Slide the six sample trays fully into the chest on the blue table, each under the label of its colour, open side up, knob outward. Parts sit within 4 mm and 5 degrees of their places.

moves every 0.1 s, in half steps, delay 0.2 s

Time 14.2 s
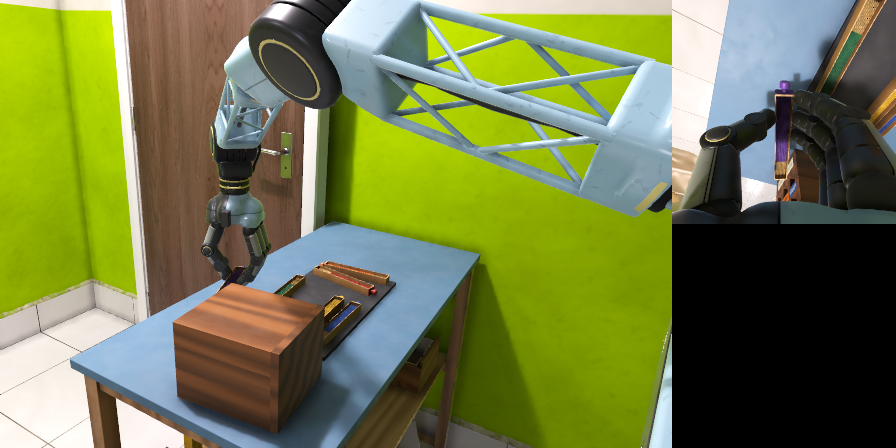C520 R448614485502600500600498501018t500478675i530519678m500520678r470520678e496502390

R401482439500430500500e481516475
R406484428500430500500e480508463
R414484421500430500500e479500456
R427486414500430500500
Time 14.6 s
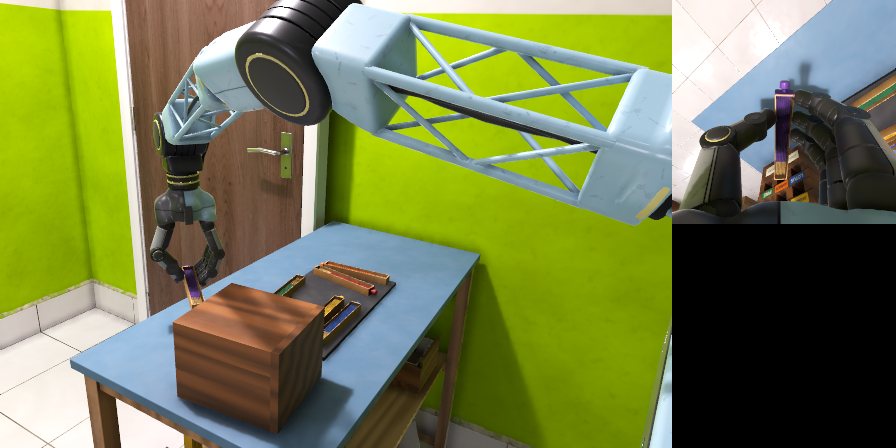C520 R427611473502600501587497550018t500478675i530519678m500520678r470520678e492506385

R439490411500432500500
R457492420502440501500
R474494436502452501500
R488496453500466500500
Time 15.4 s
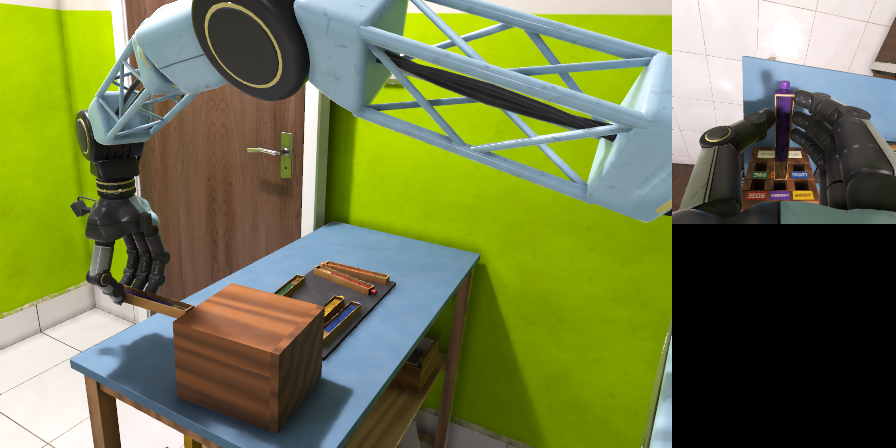C520 R413608448501600503538497592018t500478675i530519678m500520678r470520678e488497370

hold
hold
hold
hold
hold
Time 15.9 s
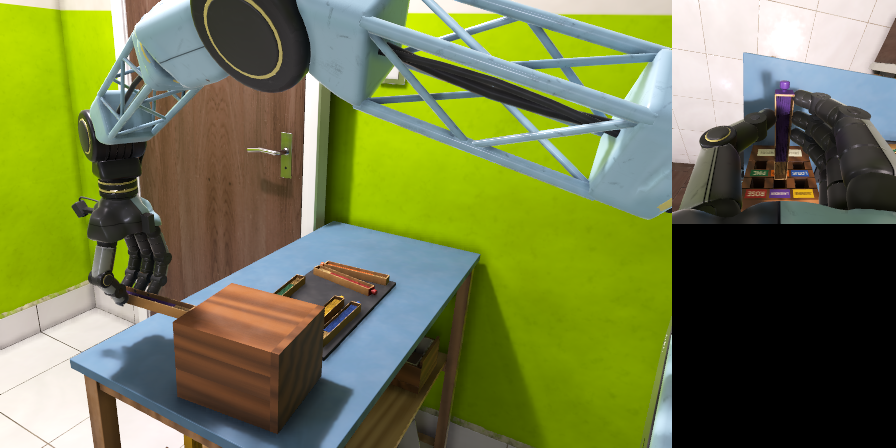C520 R414608448501600503538497592018t500478675i530519678m500520678r470520678e488496369

hold
R505500498
R512498495
R520496492
R522496491
R525498490
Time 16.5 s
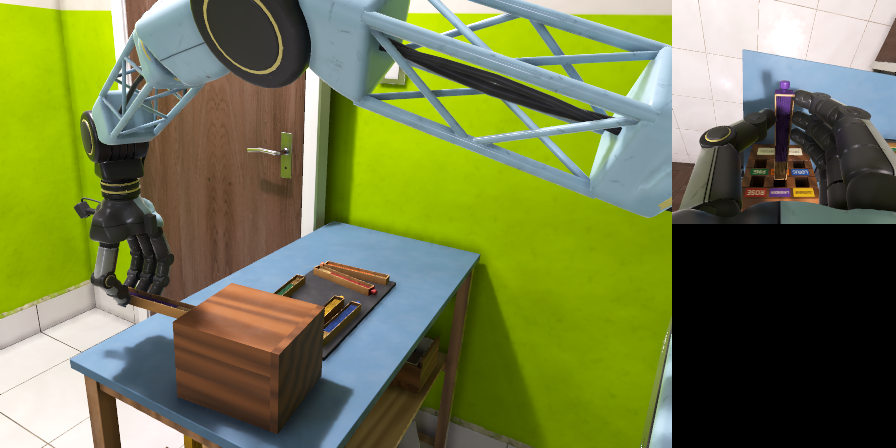C520 R416608447501600503538497592018t500478675i530519678m500520678r470520678e488493368

R523500489
R517498493
R511498496
R505500498
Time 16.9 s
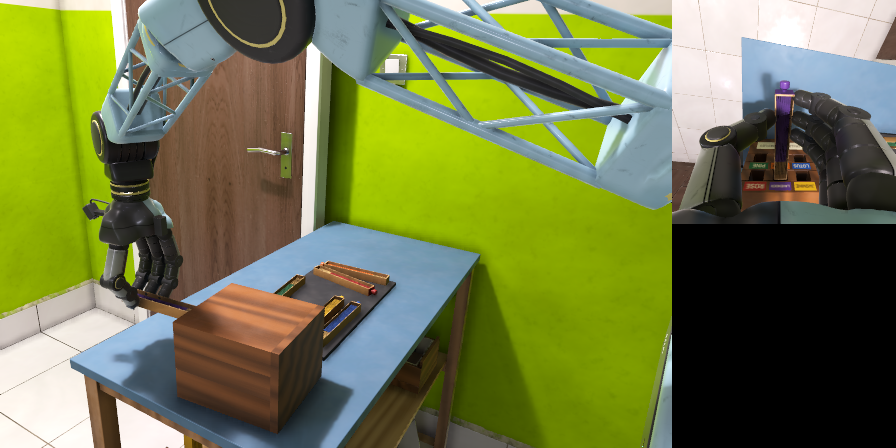C520 R420608445501600503538497592018t500478675i530519678m500520678r470520678e489489366

R503500499
hold
hold
R509500496t500519493m500489496
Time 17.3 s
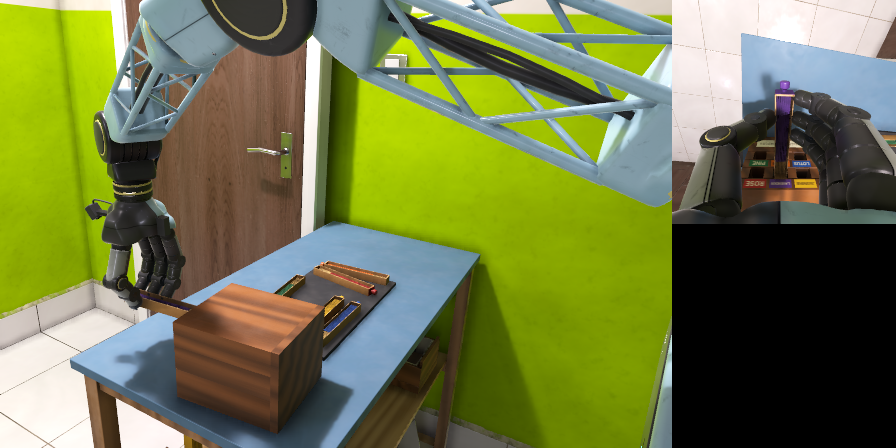C520 R421608445501600503538497592018t500478675i530519678m500520678r470520678e489488365

R521500490t500517494i500490497m500490497r500490497
R538500483t500515495i500491497m500491497r500491497
R551498479t500514495i500492497m500492497
R559498476t500513495r500492497e510456471
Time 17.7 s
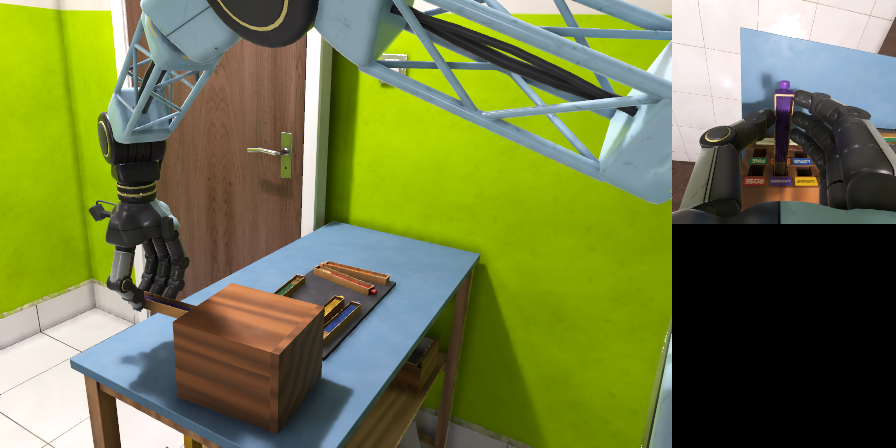C520 R425608443501600503538497592019t500477675i530519678m500519678r470520678e490484364

R556498477t500510497i500495498m500495498r500494498e510460471
R545500482501502498500t500504499i500498500m500498500r500498500e510470480
R530500488t500499500i500501500m500501500r500501500
R516500495
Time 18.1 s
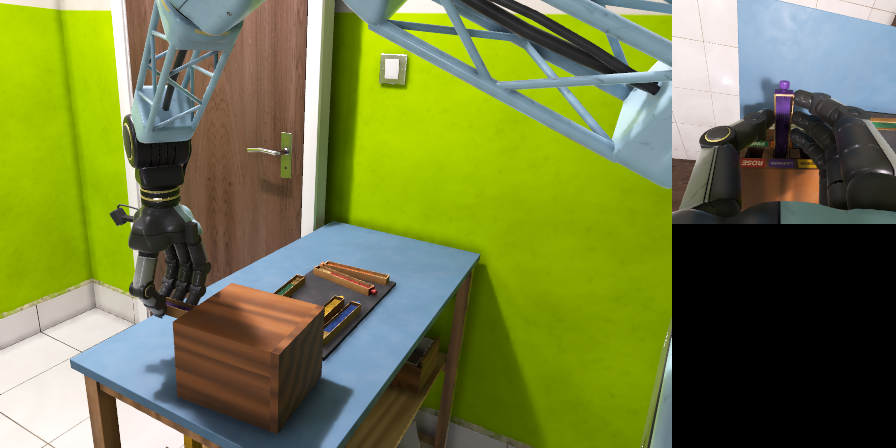C520 R436608439501600503539496592020t500476676i530520678m500520678r470520678e493476359

Ri500501500m500501500r500501500
Rt500500499i500501500m500501500r500501500
Rt500497500i500503500m500503500r500503500
Rt500496500i500503500m500503500r500503500
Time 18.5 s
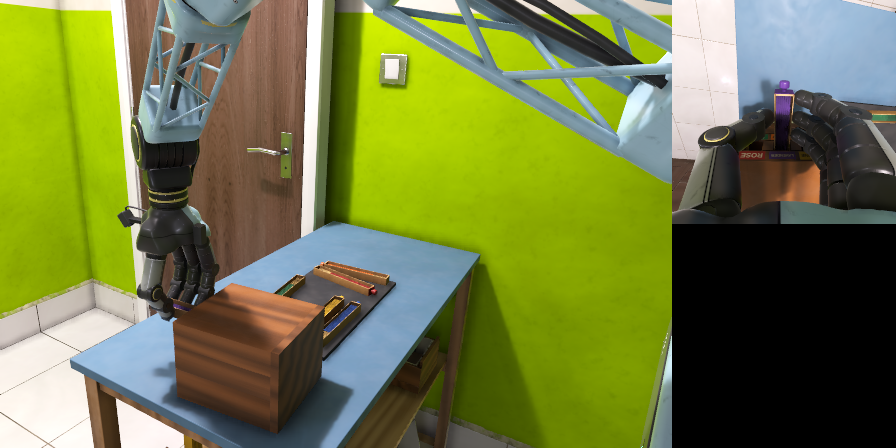C520 R438608438501600504539496592023t500475676i530521678m500522678r470522679e493474358

Rt500497500
Rt500499500i500502500m500502500r500502500
R497500501i500502500m500502500
R486500506t500499500i500503500m500503500r500502500
R466500514
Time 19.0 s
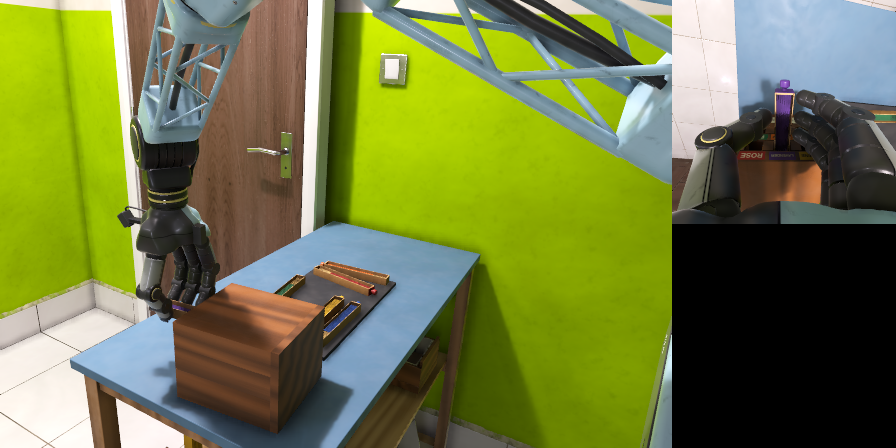C520 R438608438502600503539496592030t500472676i530525678m500525678r470525679e493475358

R440500526
R420500534
R414502533
R419504524499498502500
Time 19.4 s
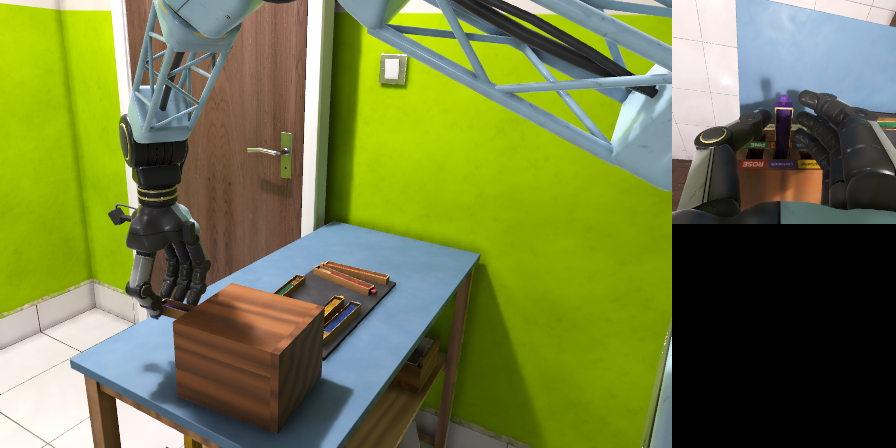C520 R429608442502600503539496592033t500471676i530527679m500527679r470526679e490484362

R439506501496498503500
R462508478496498504500
R491508469496500504500
R516504468
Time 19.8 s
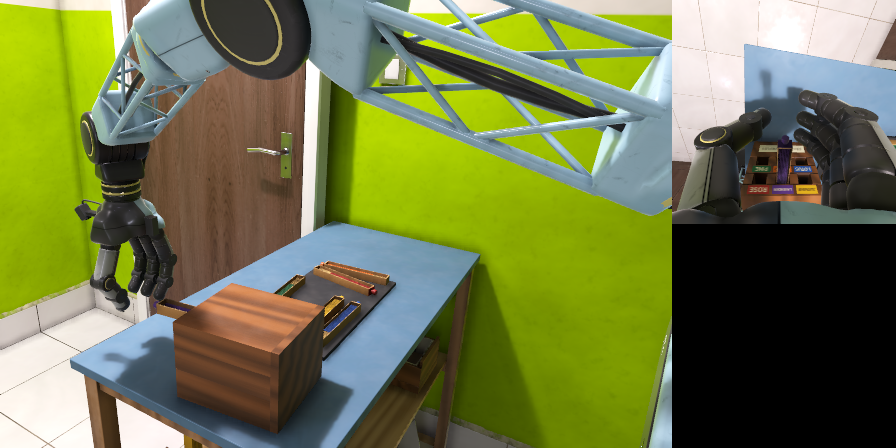C520 R415609444502600502538497592033t500471676i530527679m500527679r470527679e487495367

R546500471499500502500
R564496470e512438463
R573494470
R572496471
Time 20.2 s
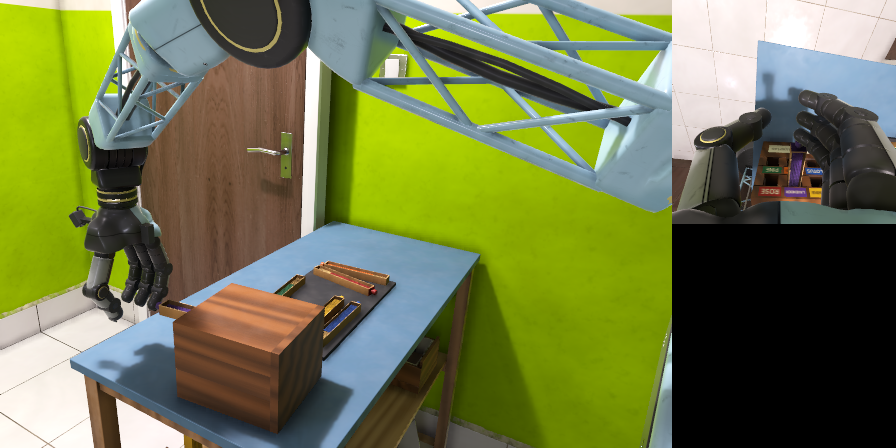C520 R420610438500600500538500592033t500471676i530527679m500527679r470526679e489485362

R563498473
R551498479
R531500487
R514500494
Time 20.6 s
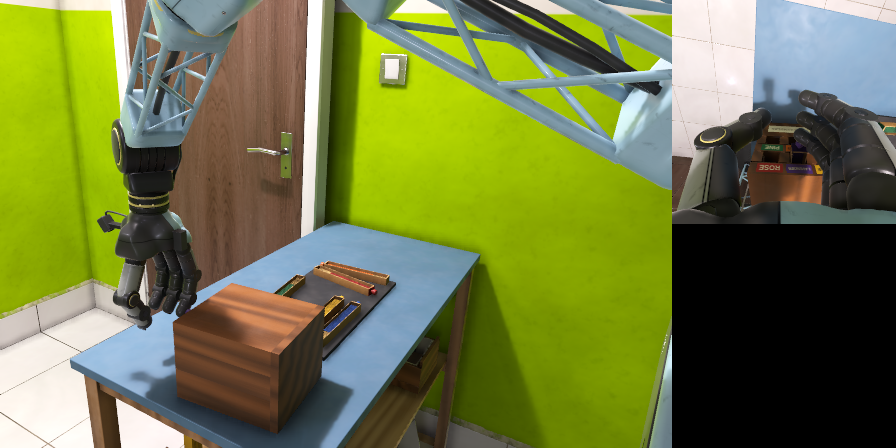C520 R433609432500600500538500592033t500471676i530527679m500527679r470527679e493474357

hold
hold
R502500501
hold
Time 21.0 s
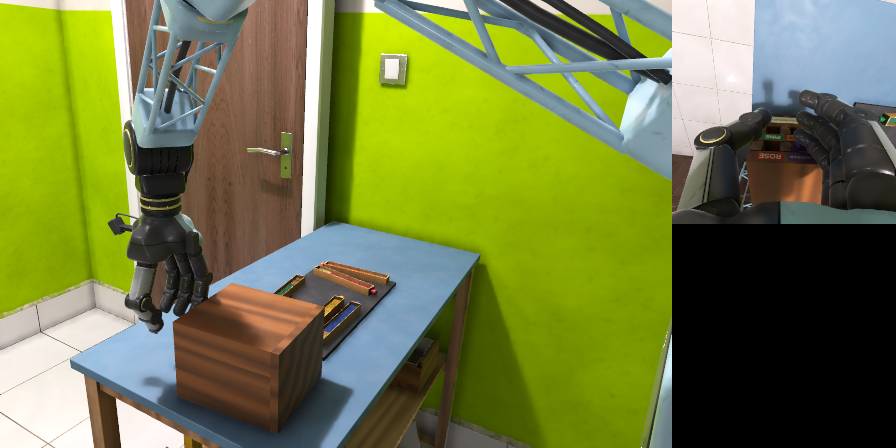C520 R436609431500600500538500592033t500471676i530527679m500527679r470527679e493473357

hold
Rr500501499
R496500507500502500500
R491500518500506500500
R488500541500516500500
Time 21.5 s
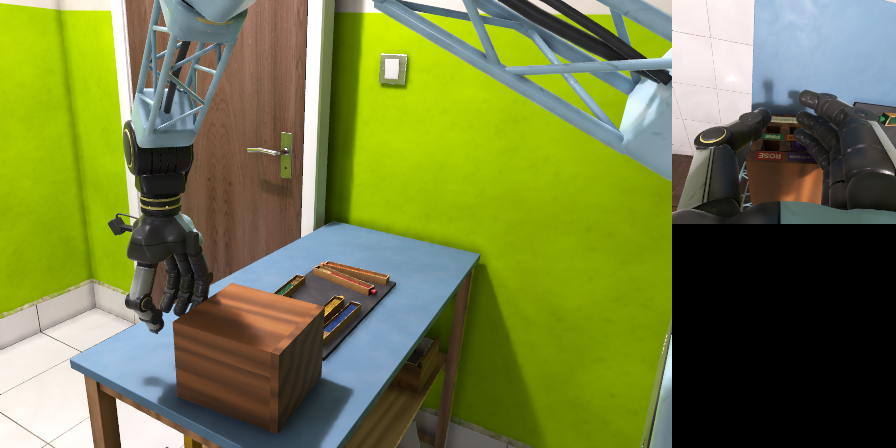C520 R436609431500600500538500592033t500471676i530527679m500527679r470527678e493473357

R489500571500526500500
R505502592500536500500
R536506598499544502500
R566506591499550502500e510518547
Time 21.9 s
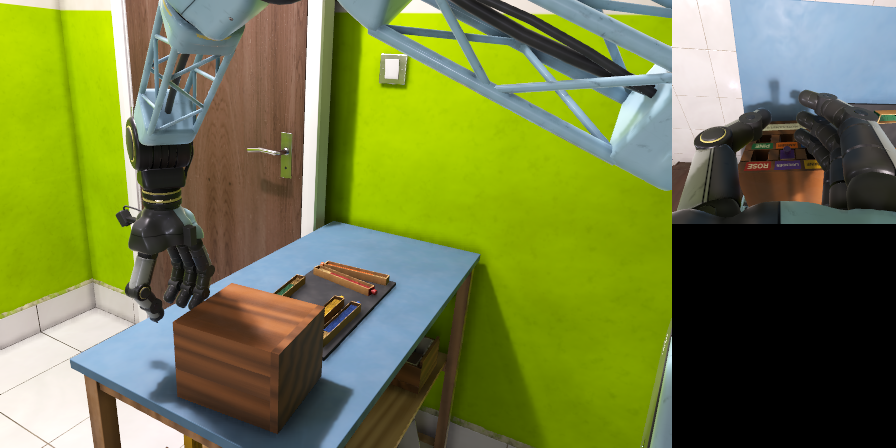C520 R435610444501600500553499584033t500471676i530527679m500527679r470527678e492481364

R587506581501552503500
R597510566502552501500
R604510556500552500500
R609510550500552500500
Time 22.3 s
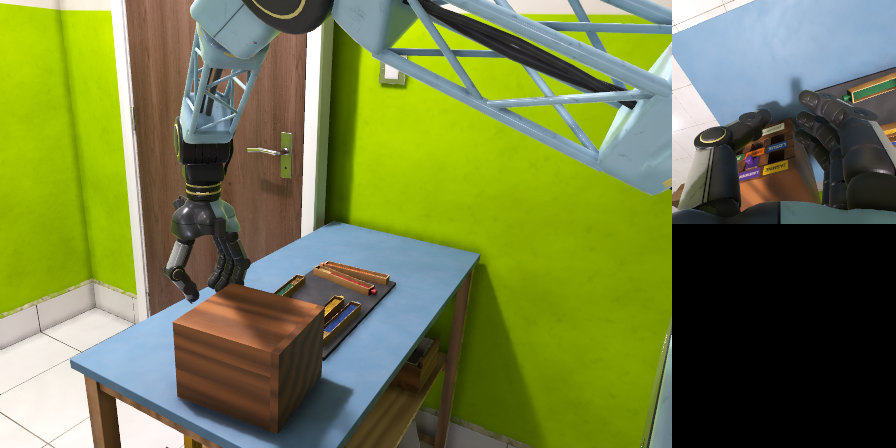C520 R451611461500600500580500560033t500471676i530527679m500527679r470527678e494482373

R610510544500552500500
R612512540501552498500e513494522
R613512539501552498500e512496521
R613512534500552500500e514496525
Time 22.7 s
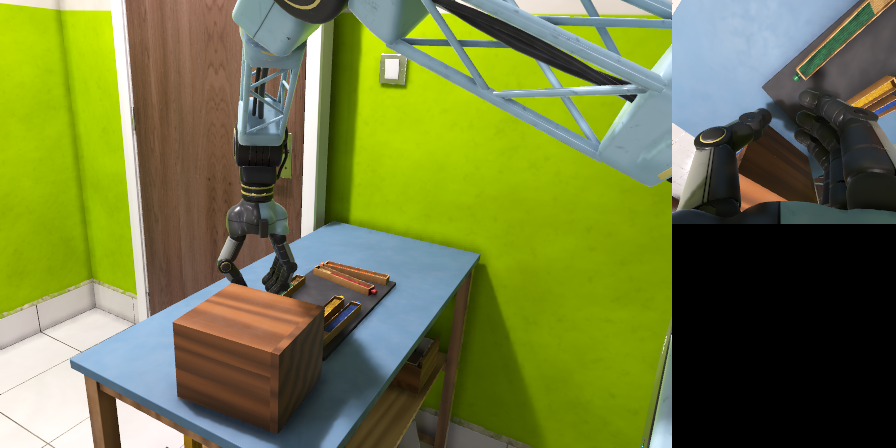C520 R473614471500600500597500526033t500471676i530527679m500527679r470527678e498480379

R616510531500552500500
R614510528500552500500
R609510528501552498500
R597510522499546497500
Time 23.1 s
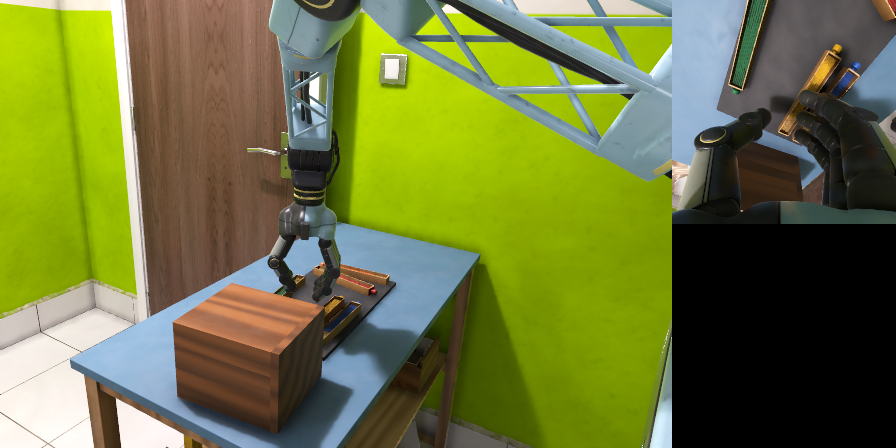C520 R497616477499600500599501488033t500471676i530527679m500527679r470527678e502478385

R580510518498540499500
R556512513500532500500
R538520508501522498500
R519526503501510498500
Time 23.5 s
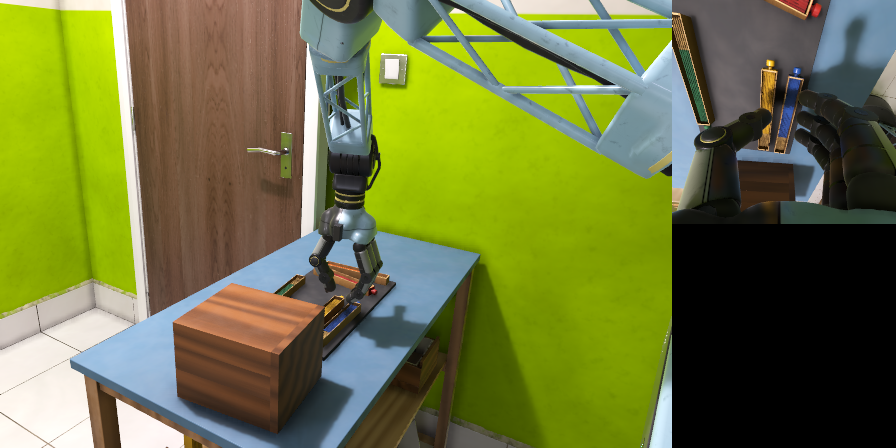C520 R513618481499600500591501459033t500471676i530527679m500527679r470527678e506479390

R509530500e494524508
R503522499500500500500
hold
hold
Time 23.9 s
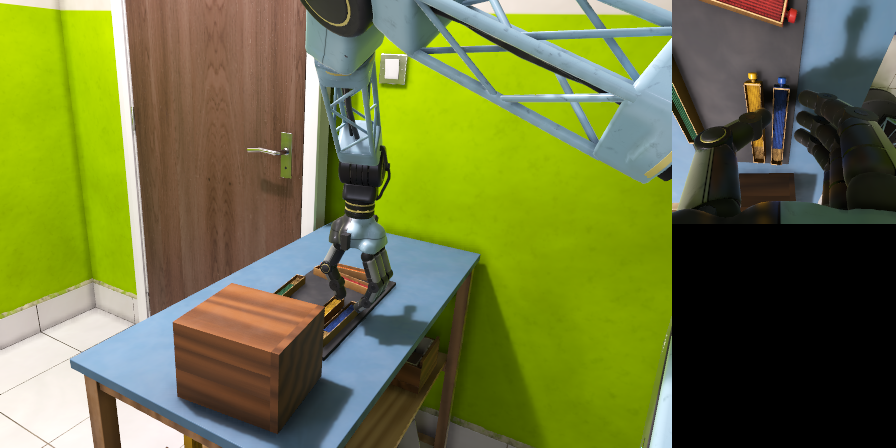C520 R516624482500600500589500455033t500471676i530527679m500527679r470527678e505483392

R500500500
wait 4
R500500500500502500500
R500502500
R499508497500504500500
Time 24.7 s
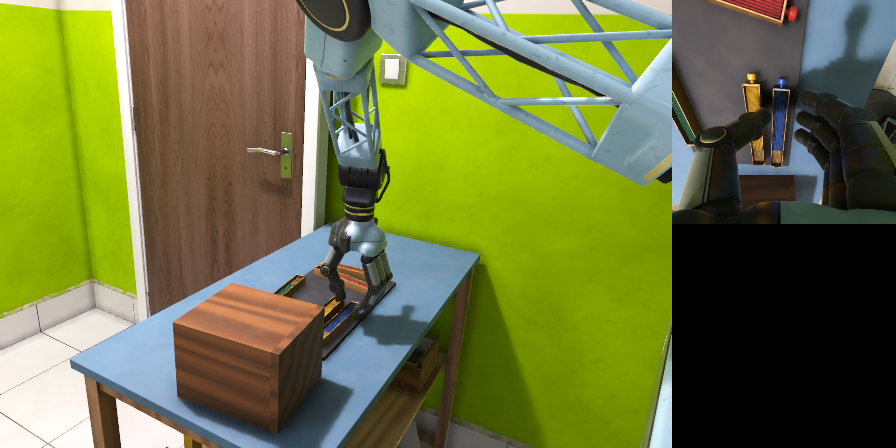C520 R516624482500600500589500455033t500471676i530527679m500527679r470527678e505483392

R499516497
R499522497500502500500
R503524499500502500500
R505520498500506500500
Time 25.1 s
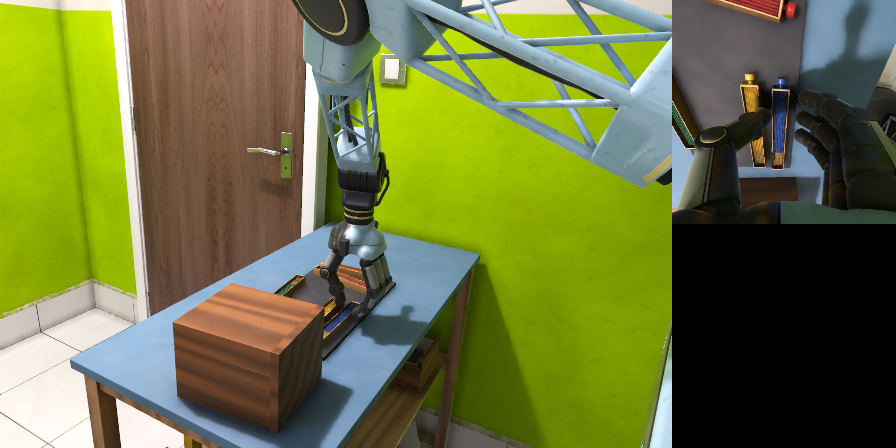C520 R516627481500600500588500453033t500471676i530527679m500527679r470527678e504485393

R506514496500510500500
R506510496500510500500
R504506497
R503504499500502500500
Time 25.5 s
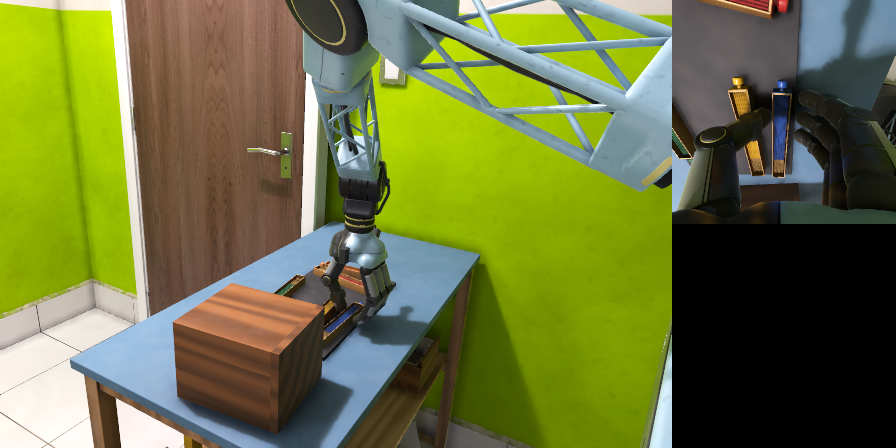C520 R517630481500600500586500448033t500471676i530527679m500527679r470527678e504487394

hold
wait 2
Rt500504500i500495499m500495499r500497500
Rt500505500i500494499m500494499r500496500
Rt500505500i500494500m500494500
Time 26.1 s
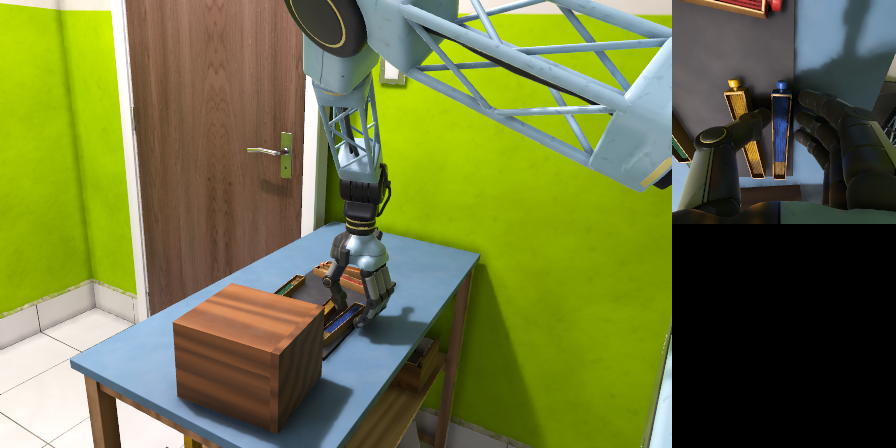C520 R517631481500600500585500448033t500471676i530527678m500527678r470527678e504487394

Rt500505500i500495500m500495500r500496500
Rt500505500i500495500m500495500r500496500
Rt500499500i500500499m500499500r500496501
Rt500499500i500501500r500496501
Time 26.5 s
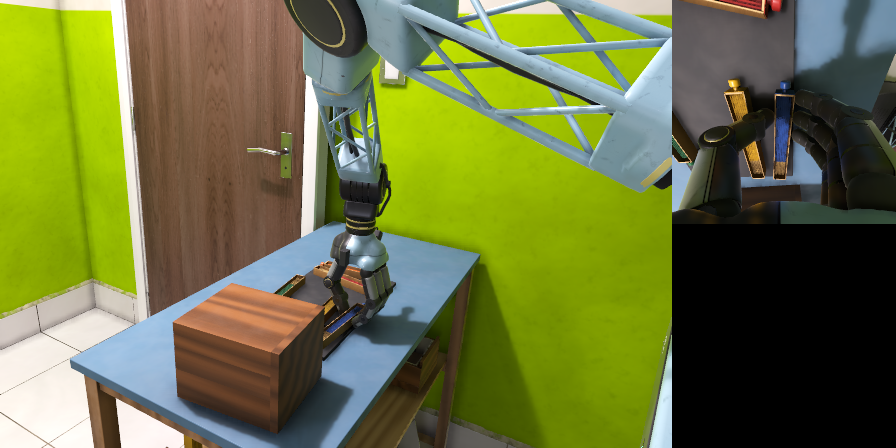C520 R517631481500600500585500448022t500476676i530521678m500521678r470523678e504487394

Rt500506498i500497499m500497499r500499499
Rt500515495i500492498m500493498r500496498
Rt500523491i500488496m500489496r500492496
R501492498t500523491i500488496m500487496r500489496
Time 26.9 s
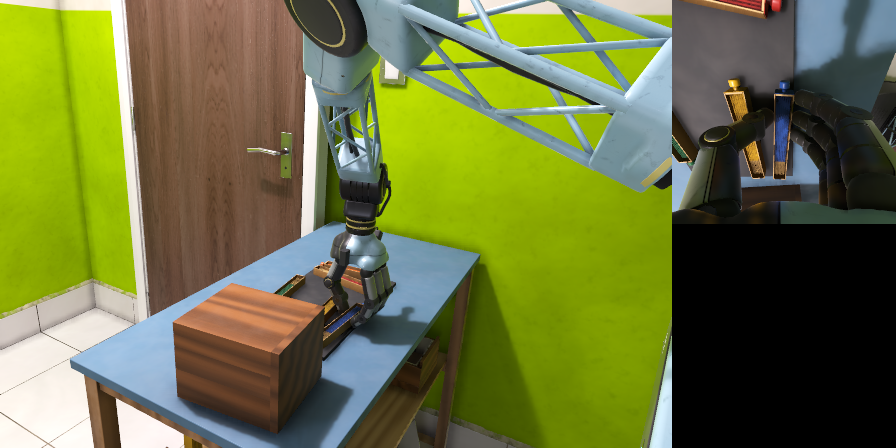C520 R517630481500600500585500448021t500476676i530521678m500521678r470521678e504487394

R501478498i500488496
R493462501500498500500t500521491
R479450503500492500500m500487495
R453452505500480500500
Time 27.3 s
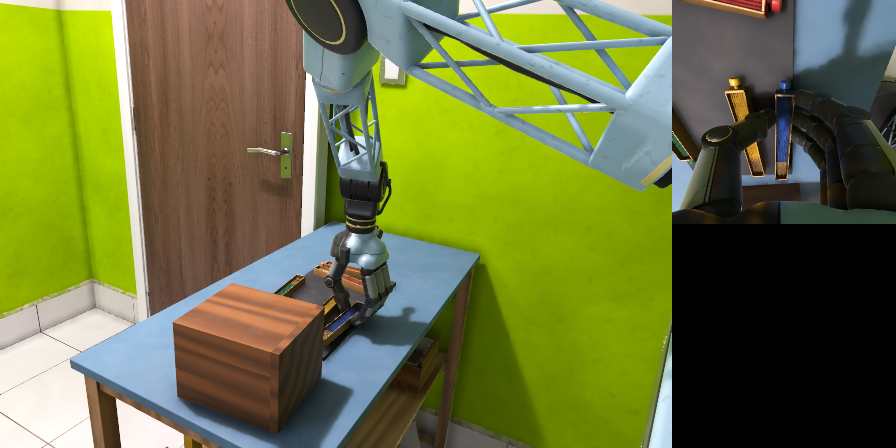C520 R517628480500600500585500448018t500478675i530520678m500520678r470521678e504484392

R424470504500464500500e486500479
R398486507499450497500
R386496505499438497500
R378498502500432500500
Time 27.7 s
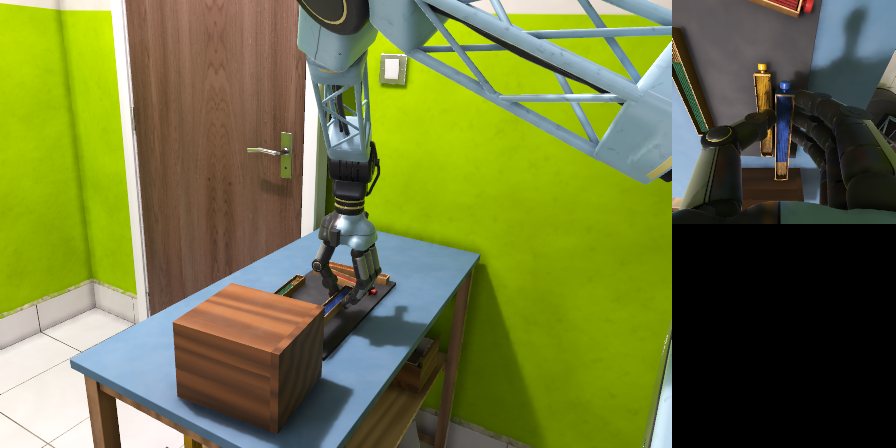C520 R506620481500600500593500464018t500478675i530520678m500520678r470521678e502483388

R379498500500430500500
R377498496500430500500
R377498495500428500500
R379498491502428501500e484532496
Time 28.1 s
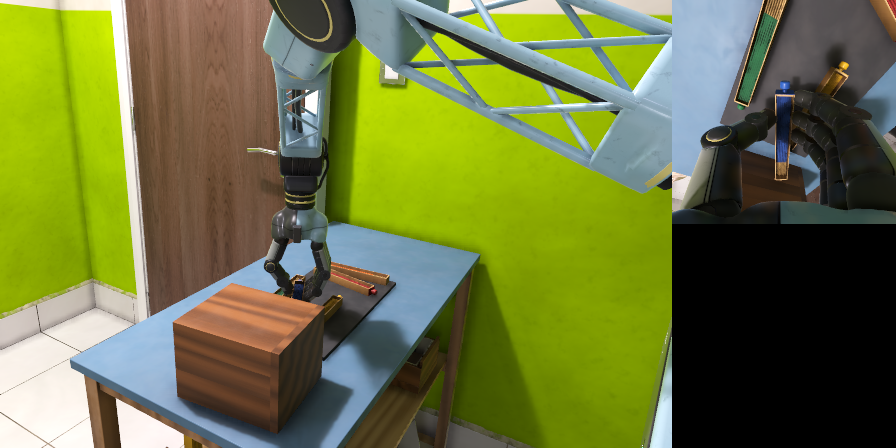C520 R481619482502600500599498512018t500478675i530520678m500520678r470521678e499489387

R378496488502430501500e483536494
R379498482502430501500e484538496
R378496479502430501500
R382498472502436501500
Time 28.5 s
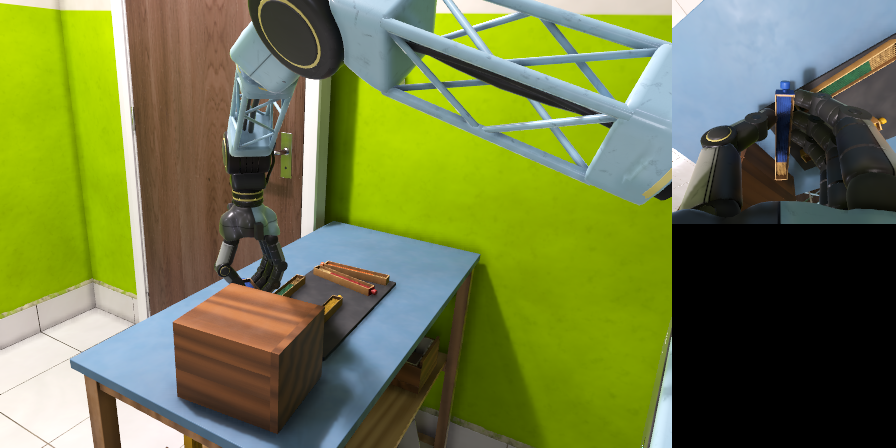C520 R456619480503600501580497559018t500478675i530520678m500520678r470521678e496496386

R383498466500444500500
R392500457499458502500
R403498447501472503500
R428498439501484503500
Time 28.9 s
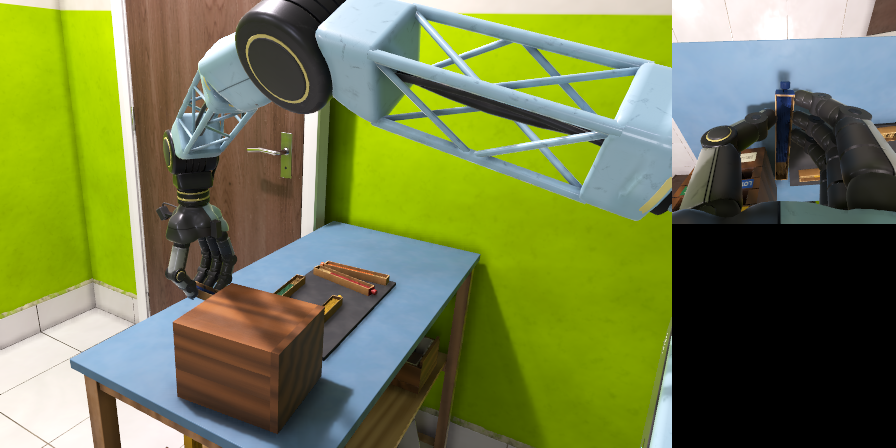C520 R431618473503600503547496588018t500478675i530520678m500520678r470521678e493506386

R459498435
R489500445
R508498462
R513500478
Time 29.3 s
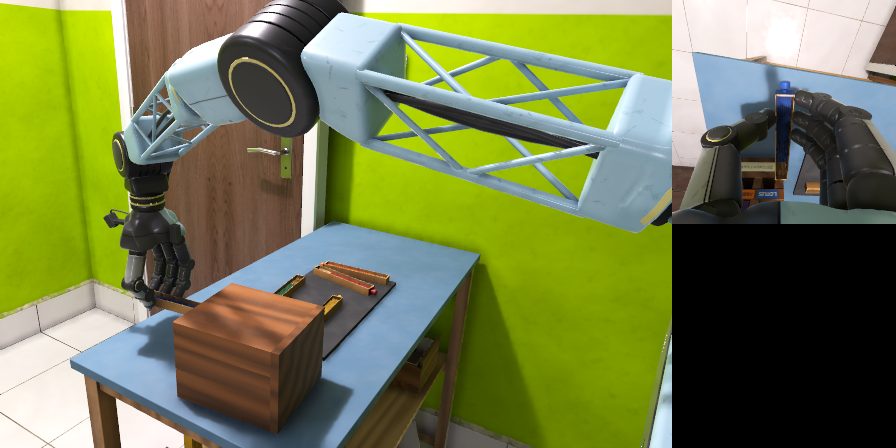C520 R419619461502600503538496592018t500478675i530520678m500520678r470521678e489505379

R514500489e496486485
R509500496
R504498497
R502498501
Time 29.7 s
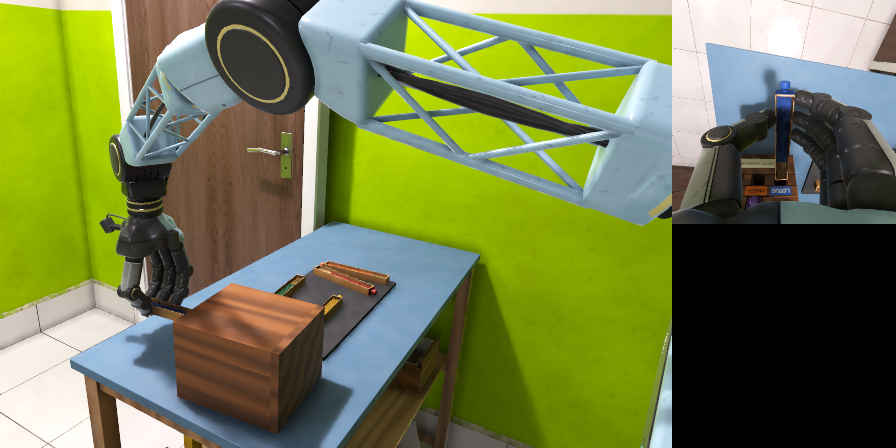C520 R421619457501600503538496592018t500478675i530520678m500520678r470521678e488501375

hold
Rt500520492i500487496r500488496
hold
hold
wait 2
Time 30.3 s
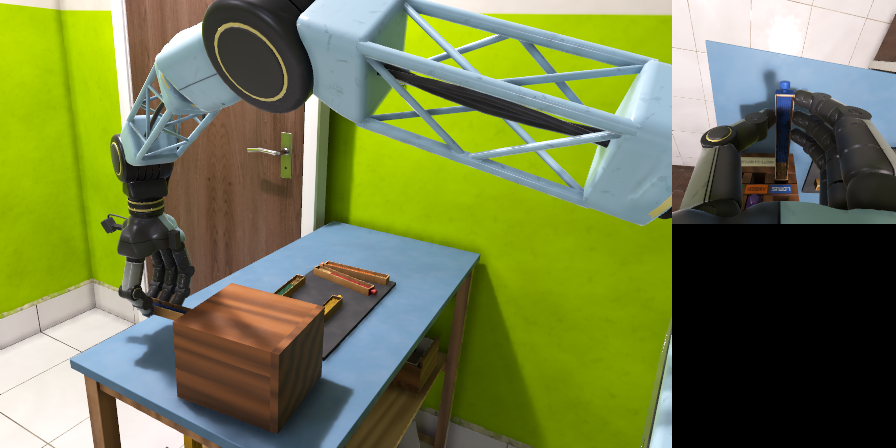C520 R421618457501600503538496592018t500478676i530520678m500520678r470520678e488501375

R502500501
R506500501500502500500
R510500498
R516500495
R520500492
R516500495
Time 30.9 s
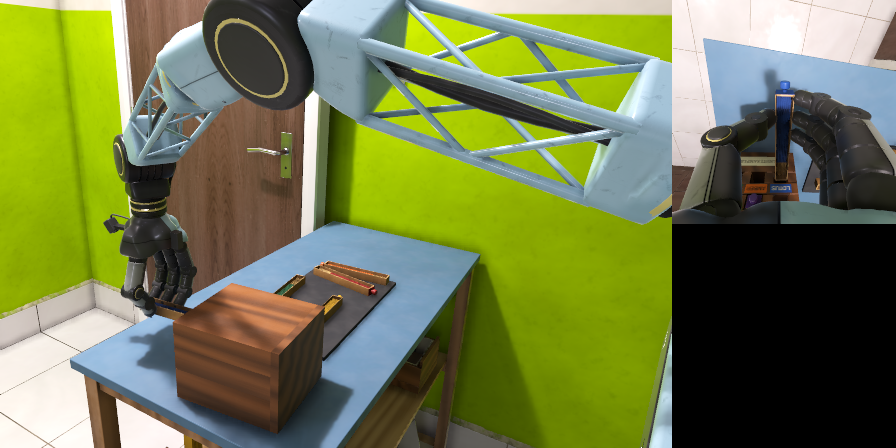C520 R423619456501600503539497592018t500478676i530520678m500520678r470520678e489499374

R509500496
hold
hold
hold
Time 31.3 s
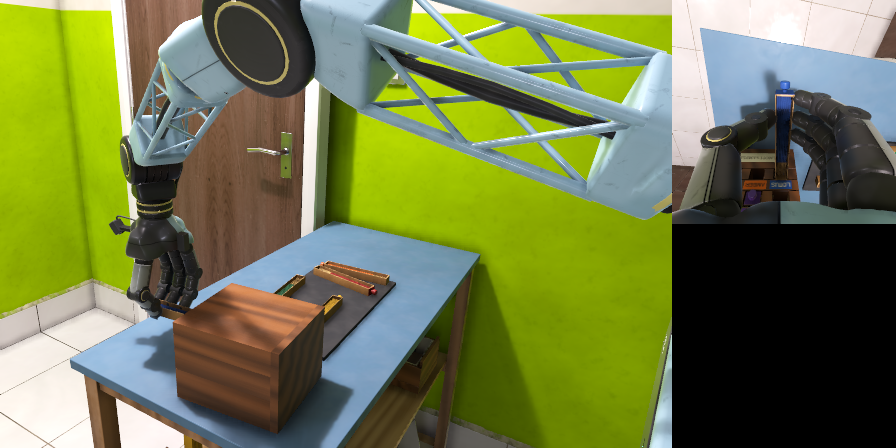C520 R425619455501600503539497592018t500478676i530520678m500520678r470520678e489497373

R511498496t500518493i500488496m500488496r500489496
R520498492t500516494i500490496m500490496r500491496
R535498484t500514495i500491497m500491497r500492497
R547500479t500513496
R554500478t500512496i500492497m500492497r500493497
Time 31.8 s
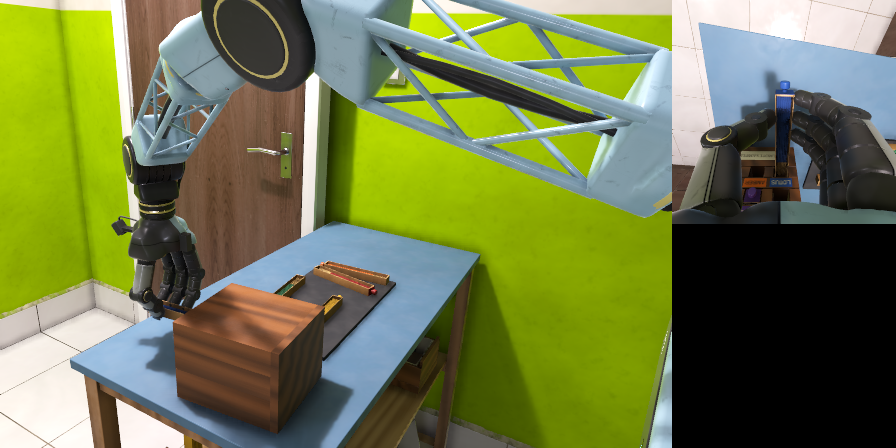C520 R428619454501600503539497592018t500478676i530519678m500520678r470520678e489493372

R553500479t500509497i500494498m500494498r500495498
R542500483t500503499i500498500m500498500r500498500
R528498489t500500499i500501500m500501500r500501500
R514500494
